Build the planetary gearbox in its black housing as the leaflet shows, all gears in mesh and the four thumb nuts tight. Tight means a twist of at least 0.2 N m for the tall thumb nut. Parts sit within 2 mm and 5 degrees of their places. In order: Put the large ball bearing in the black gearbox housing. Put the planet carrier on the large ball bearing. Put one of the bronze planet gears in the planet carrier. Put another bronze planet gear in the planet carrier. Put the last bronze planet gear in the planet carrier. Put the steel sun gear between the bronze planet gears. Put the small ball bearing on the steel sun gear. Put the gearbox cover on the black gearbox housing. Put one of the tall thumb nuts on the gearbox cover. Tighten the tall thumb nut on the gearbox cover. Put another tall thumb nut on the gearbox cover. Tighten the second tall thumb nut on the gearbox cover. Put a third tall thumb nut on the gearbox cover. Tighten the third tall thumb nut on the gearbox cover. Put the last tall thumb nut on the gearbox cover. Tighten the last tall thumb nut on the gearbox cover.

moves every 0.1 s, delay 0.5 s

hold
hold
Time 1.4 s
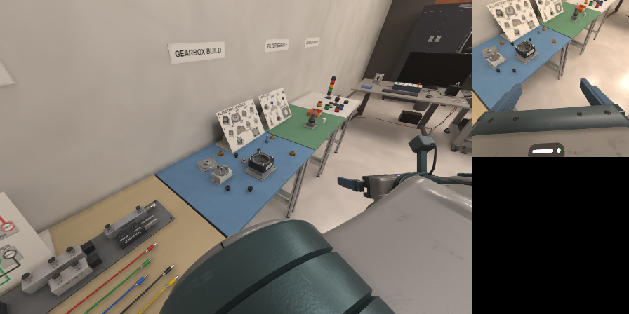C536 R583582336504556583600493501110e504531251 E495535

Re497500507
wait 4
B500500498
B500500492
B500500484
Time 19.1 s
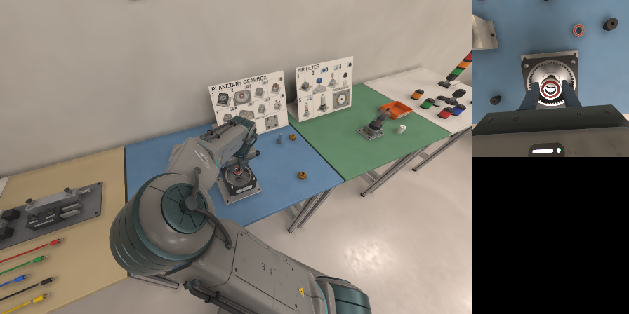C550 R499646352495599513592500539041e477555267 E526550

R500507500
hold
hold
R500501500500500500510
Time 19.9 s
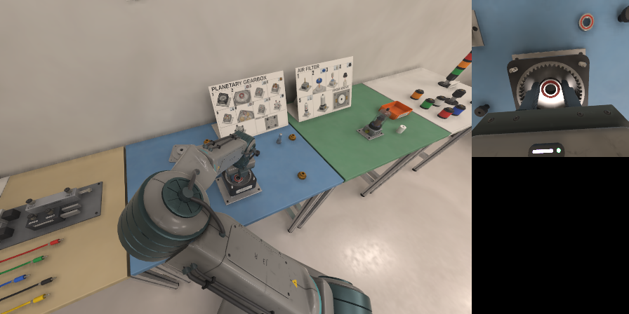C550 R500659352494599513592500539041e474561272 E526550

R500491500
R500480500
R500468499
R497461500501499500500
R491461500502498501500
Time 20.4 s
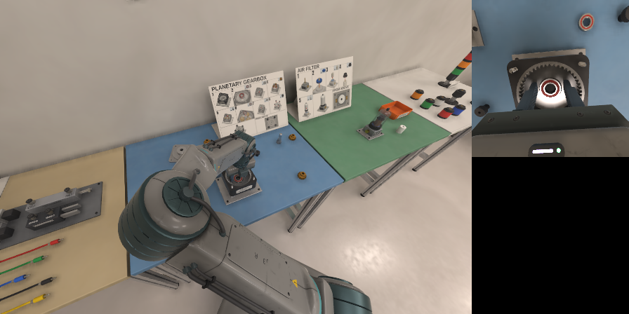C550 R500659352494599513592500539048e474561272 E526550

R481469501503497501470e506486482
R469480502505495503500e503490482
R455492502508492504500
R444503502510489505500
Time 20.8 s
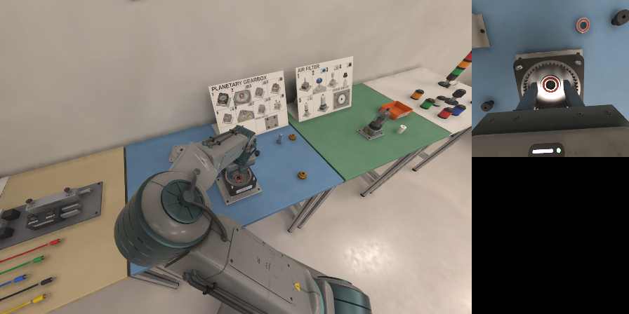C550 R500652352494599513592500539048e475558269 E526550

R436508502511488506500
R434511503511488508500
R435511502511488508500
R437510501510489508500
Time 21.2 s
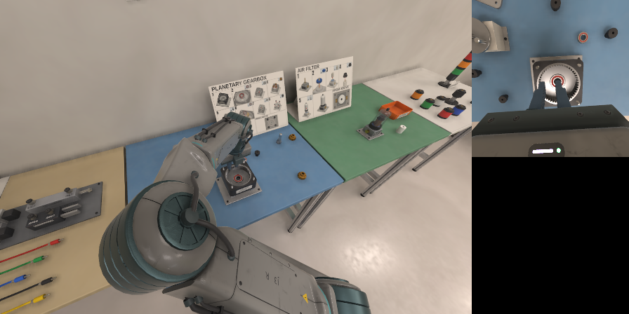C550 R492639353492598517590500543018e477552262 E526550

R446508501509491507500
R462506501506493506500
R479503501504496504500
hold
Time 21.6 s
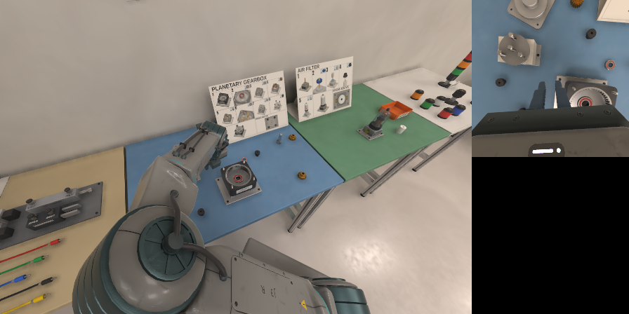C550 R468641354480594528582500557018e475554255 E526550

R498500500
hold
hold
hold
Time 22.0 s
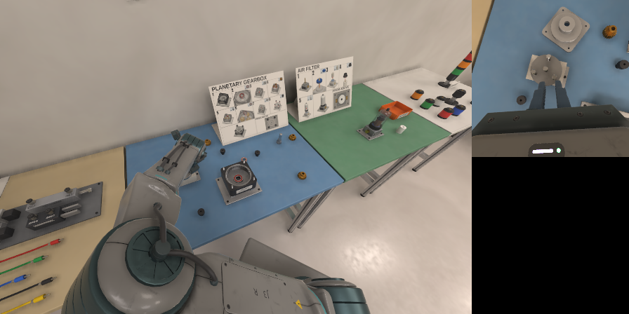C550 R447645354468588536574500567018e472557253 E526550

hold
hold
R501499500
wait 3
R497502504
R493504508
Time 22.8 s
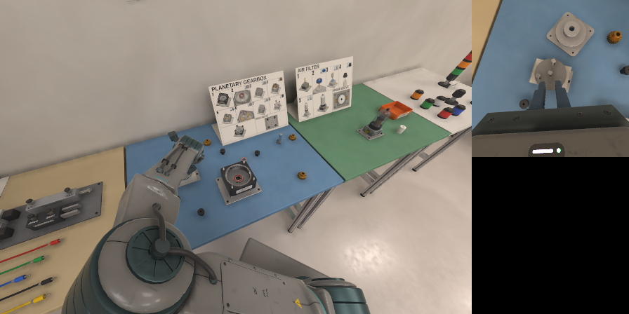C550 R445645354466587537573500568018e472557253 E526550

R488507513
R486510516
R487513514
R492516509
R497518503
R500518501
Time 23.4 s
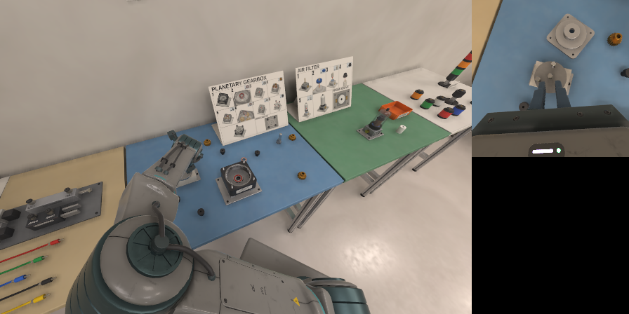C550 R442646357466587537573500568018e470560255 E526550

R500512501
R500505500500499500482
hold
hold
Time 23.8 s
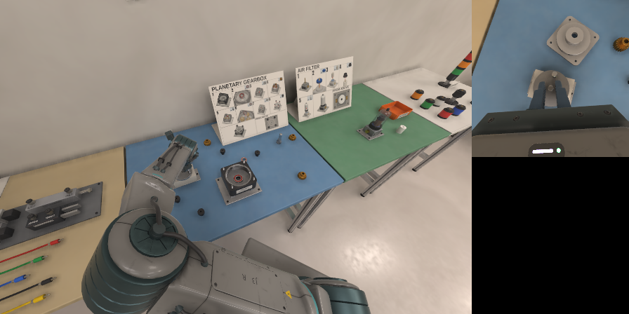C550 R438652361466587537573500568018e468564259 E526550

hold
R501498500
R500494500
R500489500
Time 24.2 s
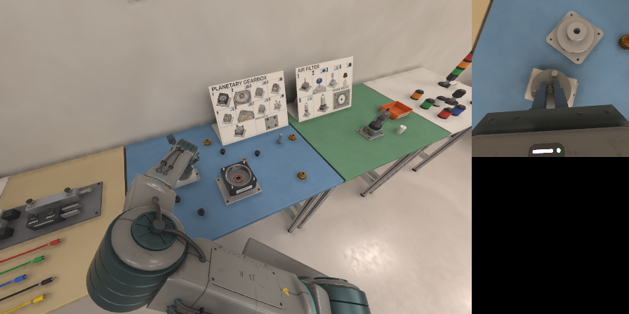C550 R438656361466587536573500569011e466567261 E526550

R500478500
R501471499
R501464499
R501463500
R505465499
R511469498
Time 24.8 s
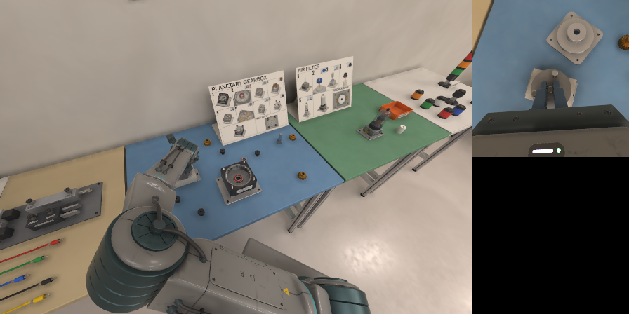C550 R438654361466587536573500569011e467566260 E526550

R524474495e516478494
R536479493e520474494
R550485490e525471494
R559489488
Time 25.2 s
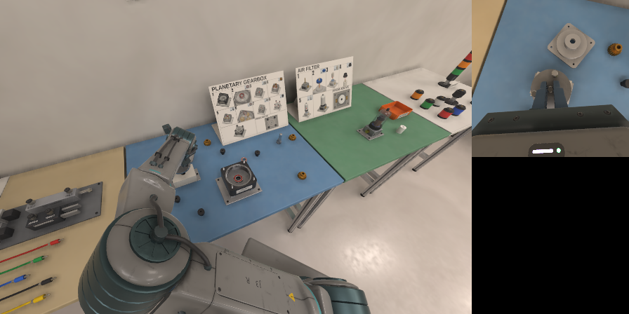C550 R438642361466587536573500569011e470561258 E526550

R564492487
R565492487
R565492487
R565492487
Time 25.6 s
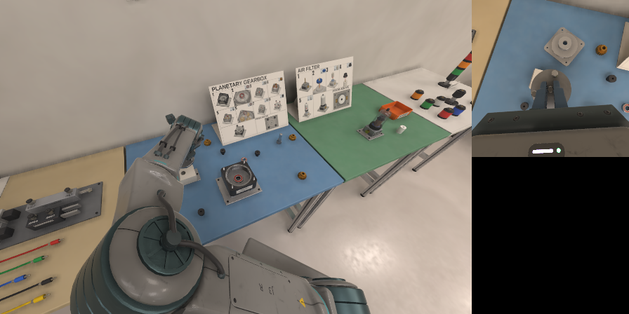C550 R447632359466587536573500569011e475553255 E526550

R565493487
R560496488
R542507492
R522516496
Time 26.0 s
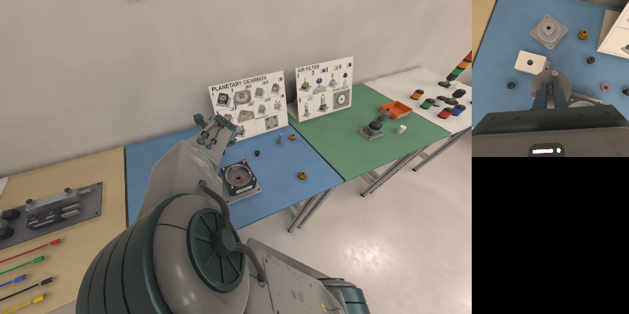C550 R471628355466586537573500569011e487541253 E526550

R507515499
hold
hold
hold
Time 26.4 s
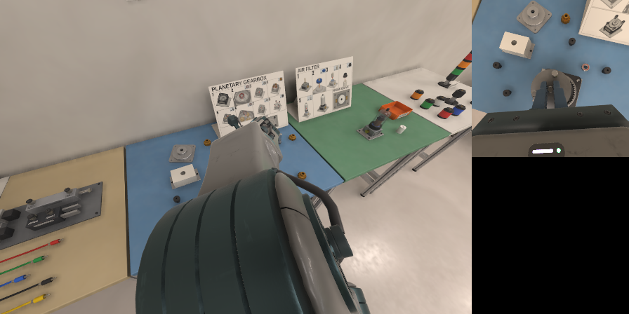C550 R497626350466586537573500568011e501532253 E526550

hold
R498503502
R496508504499500501500
R494516507
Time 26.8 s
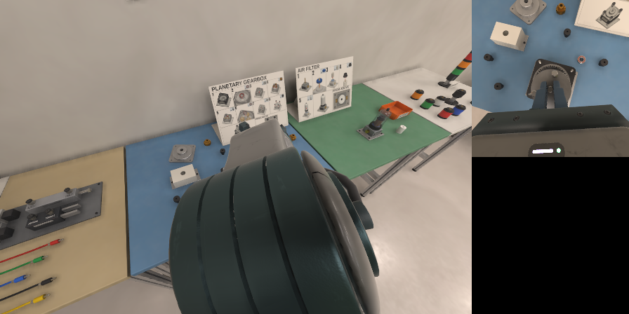C550 R502631349466587537573500569011e503532256 E526550

R493519509499501500500
R494518506
R497513503
R500509500
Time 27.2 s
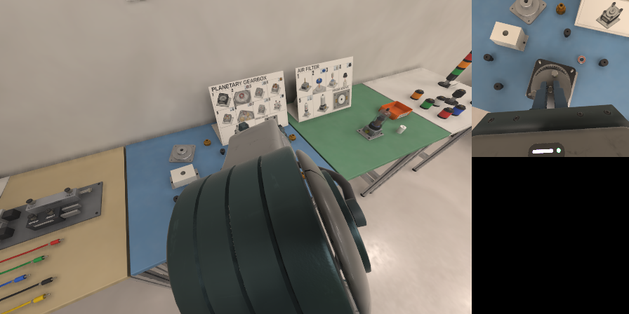C550 R502632349466587537573500569011e502532257 E526550

R501507500
R500508499
R501509499
R501513499
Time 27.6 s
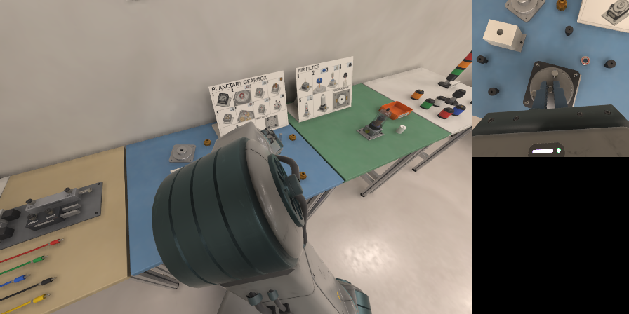C550 R499640352466587536573501568011e497537264 E526550

R500516499
R500517499
R501515499e495509511
R501509500e498505508
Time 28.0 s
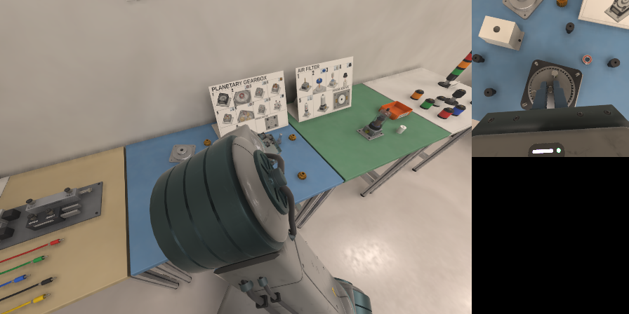C550 R499644352466587536573501568011e495538266 E526550

Re501501504
R500499499
hold
hold
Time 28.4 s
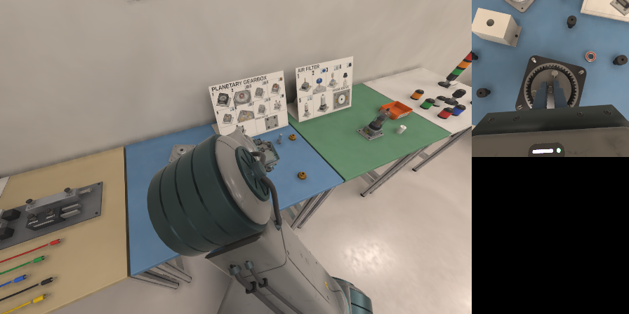C550 R499651352466587536573501568011e492543271 E526550

R500501500499500500510
R500501500499500500506
hold
hold
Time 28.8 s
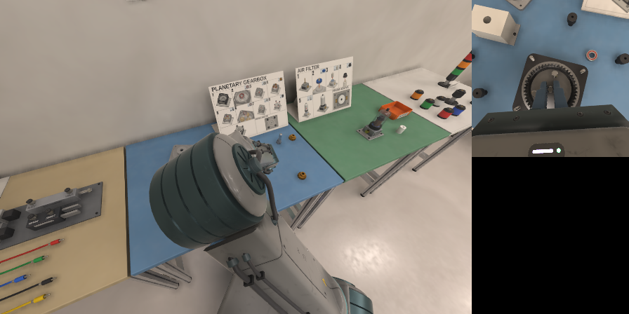C550 R499653352466587536573500568011e491543271 E526550

R501496499
R500490500
R501480500
R502468500
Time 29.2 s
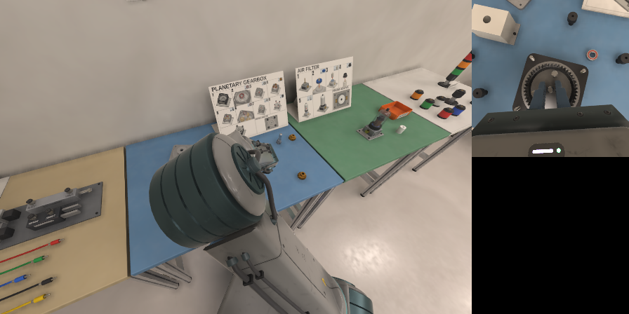C550 R499653352466587535573501568017e491543272 E526550

R509466501500503500529
R521474504500508500500
R536490507500513500500
R551505510500518500500e506501514
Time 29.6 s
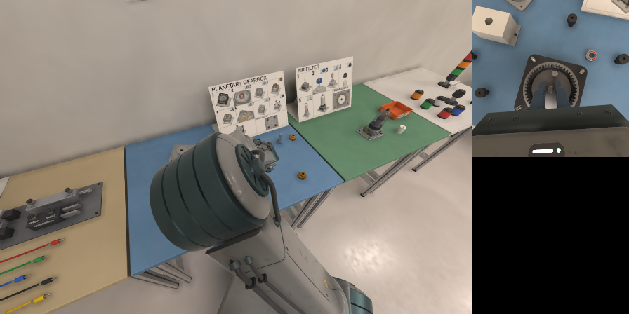C550 R499649352466587535573501568017e493541269 E526550

R561515511500522499500e503506524
R565519511500524499500
R566519510499524499500
R566519510499524499500
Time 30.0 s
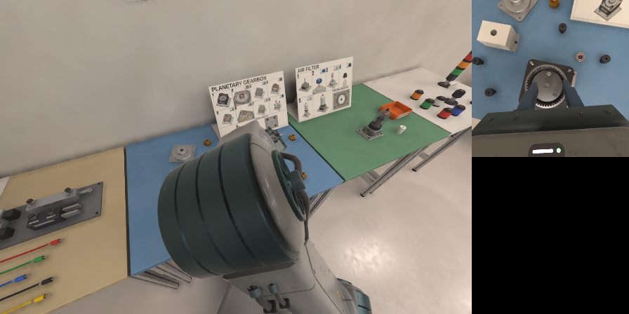C550 R505639353469587537578501563046e498536264 E526550

R565519510500523499500
R565519510500523499500
R565519509500523500500
R563518509499523500500
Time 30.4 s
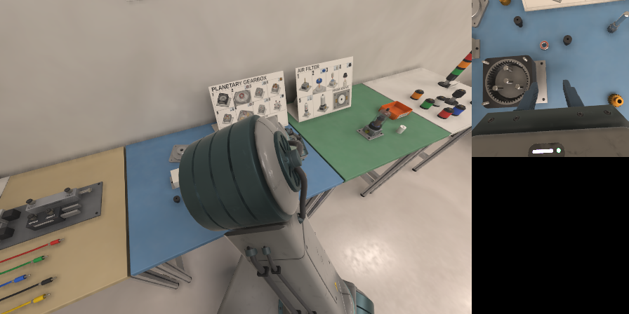C550 R529644357482587545593501536046e499538273 E526550

R553515507500519499500
R537510505500514499500
R521505502500508499500
hold
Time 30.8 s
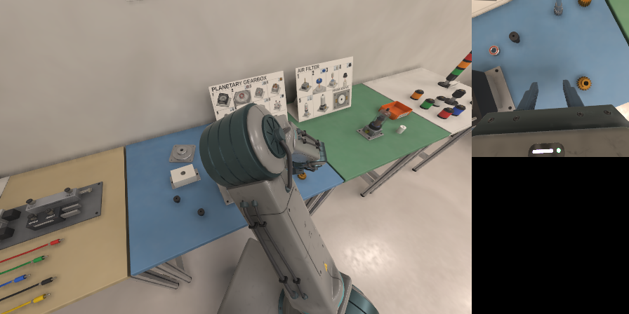C550 R556652361497588547600501505046e501546289 E526550

R502500500
hold
R500500500
hold
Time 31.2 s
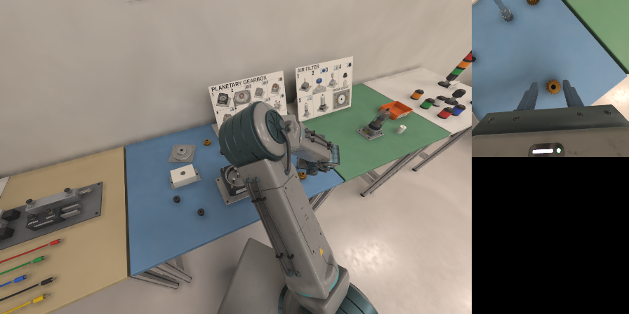C550 R575658364509588546598500480046e506555304 E526550

hold
hold
R499500500
hold
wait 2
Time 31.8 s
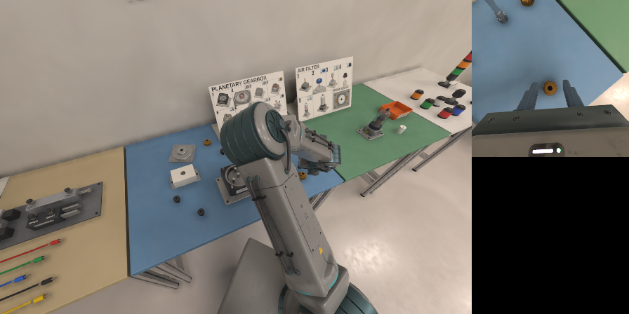C550 R576658364510588546598500479046e506555305 E526550

R500509500500500500488
R499519500
R499525500
R500522500
R500514500
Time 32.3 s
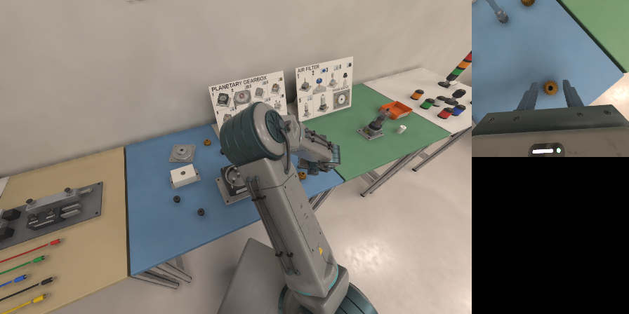C550 R576658364510588546598500479046e506555304 E526550

R500506500500500500466
R500500500
hold
hold
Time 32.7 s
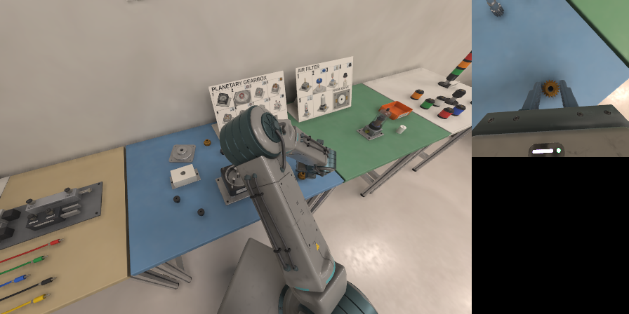C550 R575666364510588546598500479034e505561309 E526550

R500498500
R499488500
R496477499500499500500
R480470496500495500500
R462469494500491500500
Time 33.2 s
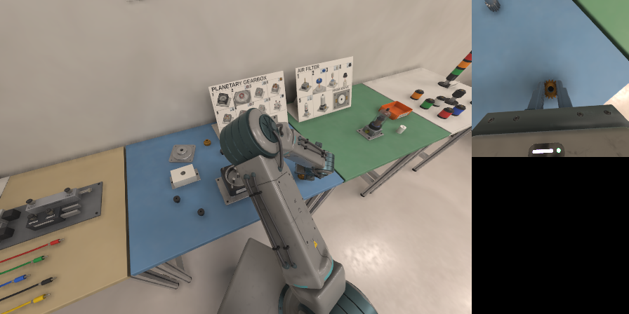C550 R575668364510588546598500479021e505562310 E526550

R448469492500488500500e486468452
R443470491500487500500
R441472490500486500500
R440473490500486500500
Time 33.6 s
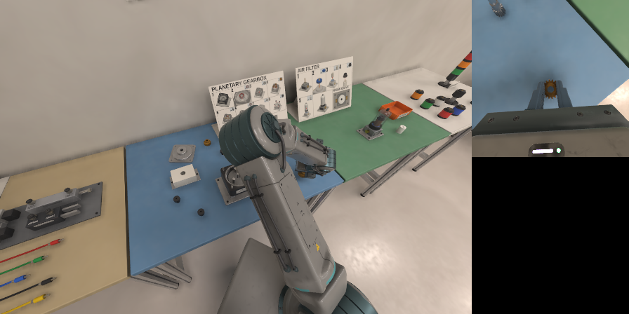C550 R572661364509588546598500482021e504556304 E526550

R440473490500486501500
R441474491500486501500
R440481491500486500500
R438489490500486500500
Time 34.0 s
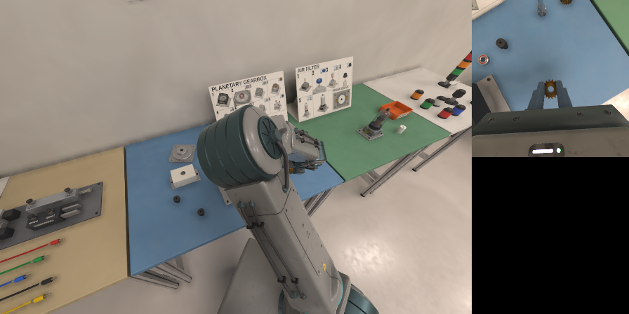C550 R550648360501588547600499499021e498544284 E526550

R439498490500486500500
R443503490500486501500
R456506493500489501500
R471504495500493500500
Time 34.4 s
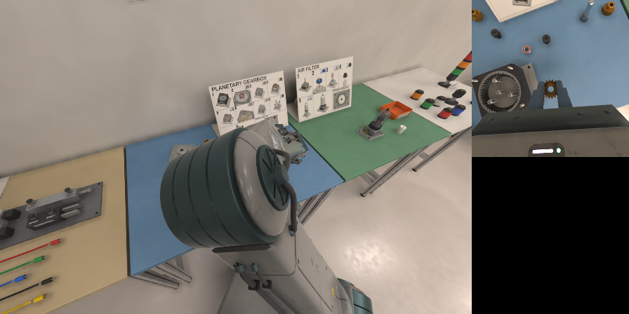C550 R529639357492588546599500516021e496539269 E526550

R487502497500497500500
hold
hold
hold
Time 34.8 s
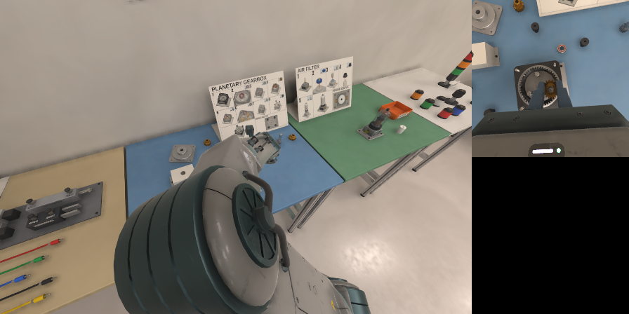C550 R505639353484588544594500535021e492539258 E526550

hold
hold
hold
R501499501
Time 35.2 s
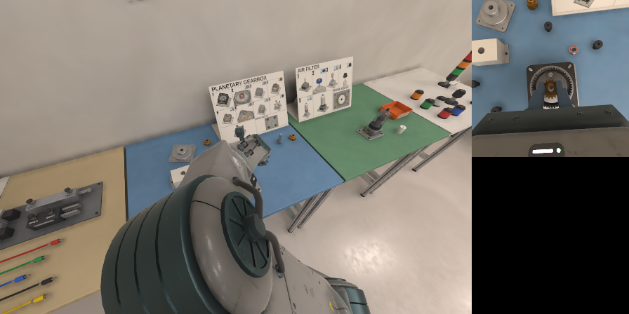C550 R500640352482588543592500539021e490539256 E526550

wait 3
R497500506500497500500
R494501513500494500500
R492502518500493500500
R492504517500493500500
